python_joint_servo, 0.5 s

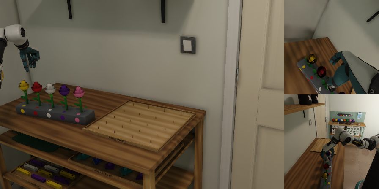R joints 70 -18 52 -13 -84 7, 704 -56 275, 0 0 -100, 100 8 0, 49, tips 15 15 125, 24 78 125, 7 79 126, -10 40 66, -22 39 60. Torso joints 380. Base. Camera -713 -872 693, 92 15 -37, 15 -99 -5
arm.servo_j([1.217, -0.310, 0.907, -0.221, -1.472, 0.123])
arm.gripper.move(0.049)
arm.move_thumb(0.015, 0.015, 0.125)
arm.move_index(0.024, 0.078, 0.125)
arm.move_middle(0.007, 0.079, 0.126)
arm.move_ring(-0.010, 0.040, 0.066)
arm.move_little(-0.022, 0.039, 0.060)
torso.move(0.380)
base.move(0.000, 0.000, 0.000)

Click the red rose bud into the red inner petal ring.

finish()
